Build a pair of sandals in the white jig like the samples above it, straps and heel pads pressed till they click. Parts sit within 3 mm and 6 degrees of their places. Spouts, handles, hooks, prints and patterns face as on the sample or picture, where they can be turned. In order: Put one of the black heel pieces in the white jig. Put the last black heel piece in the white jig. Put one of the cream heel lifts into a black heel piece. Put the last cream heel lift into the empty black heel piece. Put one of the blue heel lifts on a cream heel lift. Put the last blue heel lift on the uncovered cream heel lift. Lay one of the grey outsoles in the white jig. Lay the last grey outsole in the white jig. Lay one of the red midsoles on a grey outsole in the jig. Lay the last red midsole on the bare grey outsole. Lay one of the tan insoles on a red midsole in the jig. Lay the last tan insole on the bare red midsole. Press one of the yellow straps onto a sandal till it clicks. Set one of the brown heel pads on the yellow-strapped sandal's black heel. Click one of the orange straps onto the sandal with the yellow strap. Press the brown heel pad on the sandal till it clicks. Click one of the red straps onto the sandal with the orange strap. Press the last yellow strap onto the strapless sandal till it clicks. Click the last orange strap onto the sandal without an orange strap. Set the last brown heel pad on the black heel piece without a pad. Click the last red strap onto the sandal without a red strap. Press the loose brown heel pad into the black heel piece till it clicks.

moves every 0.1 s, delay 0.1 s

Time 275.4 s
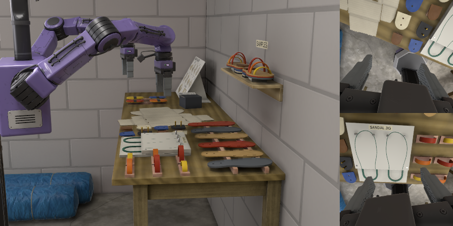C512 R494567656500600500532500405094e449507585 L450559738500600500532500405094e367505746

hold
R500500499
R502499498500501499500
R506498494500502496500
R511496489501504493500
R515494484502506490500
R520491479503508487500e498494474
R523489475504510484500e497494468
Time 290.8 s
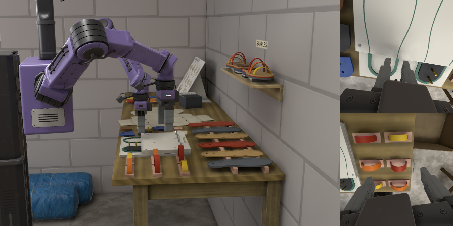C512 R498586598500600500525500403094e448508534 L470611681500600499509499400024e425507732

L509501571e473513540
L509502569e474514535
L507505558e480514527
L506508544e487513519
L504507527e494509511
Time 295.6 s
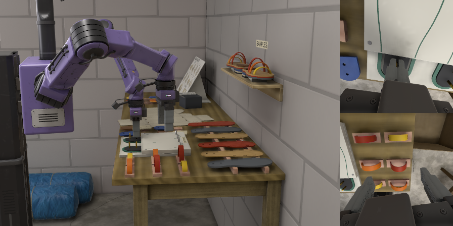C512 R498586598500600500525500403094e448508534 L464619685500600500509500400004e425508734

hold
L499501500500500501512
hold
L500500500
hold
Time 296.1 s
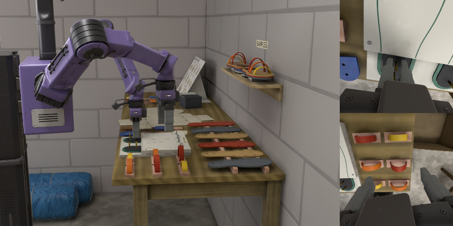C512 R498586598500600500525500403094e448508534 L464619685499600500509500400016e425508734

L500498500
L500493500
L500486501e492496507
L501479504
L501477510500500500540
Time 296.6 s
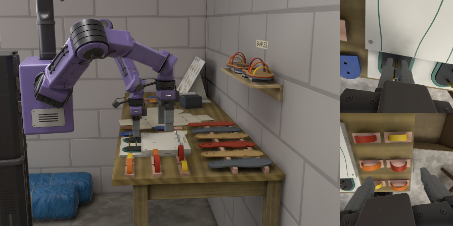C512 R498586598500600500525500403094e448508534 L464617685499600500510500400016e424508734

L504482527500499500540
L506489544500498500540e474504530
L508496557500497500524e471510536
L509501564500496500500e471514536
L509504566500496500500e472515533
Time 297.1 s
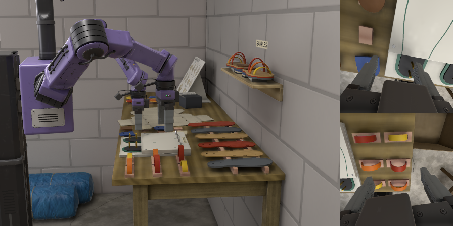C512 R498586598500600500525500403094e448508534 L466611699500600500512500401072e416507743

L509505566500495500500e474516529
L509505566500495500500e475517527
L509505566501495500500e477517524
L509506566501496500500e479518521
L509507564501496500500e484518517
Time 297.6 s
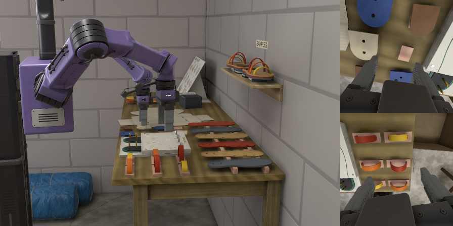C512 R498586598500600500525500403094e448508534 L469613724500600499518499402072e405514755

L507511553
L505514539
L503512522
hold
hold
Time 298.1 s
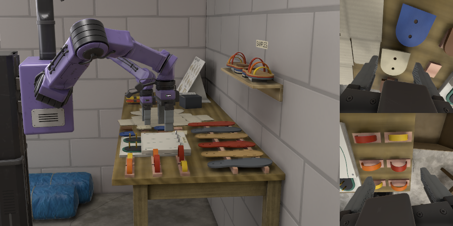C512 R498586599500600500525500403094e448508534 L471617741500600500520500402072e401520760

hold
hold
L500507500
L500514500
L500517500
L500514500
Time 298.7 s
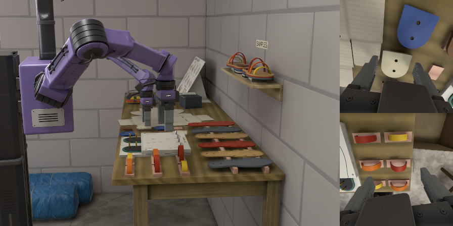C512 R498586598500600500525500403094e448508534 L471619742500600500521500402072e402521760

L501509500
L500505500
hold
hold
hold
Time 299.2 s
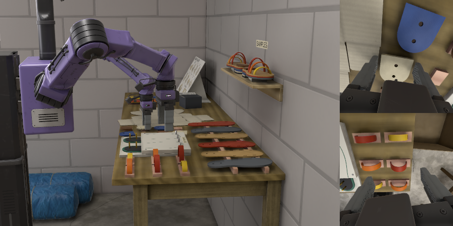C512 R498586598500600500525500403094e448508534 L471623742500600500521500402072e403522760

L500500500500500500477
hold
hold
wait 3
L499493495
L498486488e496494499
